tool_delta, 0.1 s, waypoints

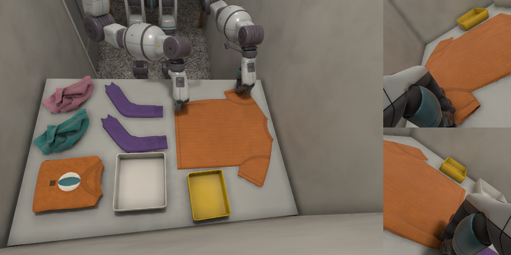R 53 800 484, -1 100 -2, 10 -2 -100, 0, tips 20 48 154, 30 63 155, 6 61 154. L 340 800 588, 1 100 -2, -28 2 96, 0, tips 21 -47 154, 31 -62 155, 6 -61 153. Base. Camera 822, 12 90 42, 99 -13 0

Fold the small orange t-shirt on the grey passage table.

R500501498499500500500t505529488i499480491m500493497 L500498496t504470487i497520491m501506496
